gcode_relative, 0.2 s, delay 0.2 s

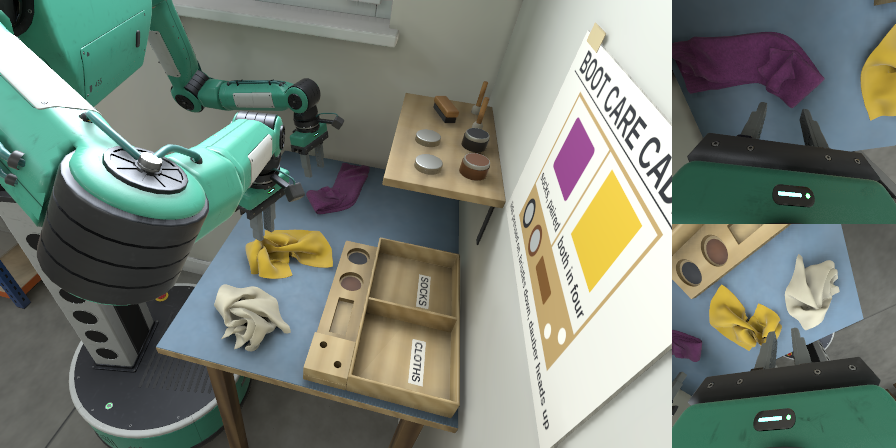R 409 -135 194, 0 -1 -100, -50 -87 1, 22. L 477 241 98, 18 -7 -98, -49 -87 -3, 50. Base. Camera 547 -704 731, 1 75 -66, 100 5 7

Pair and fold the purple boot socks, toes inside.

T2 G91 G1 X2.6 Y-7.7 Z-4.5 A1.4 B1.6 C-6.3 S49.8
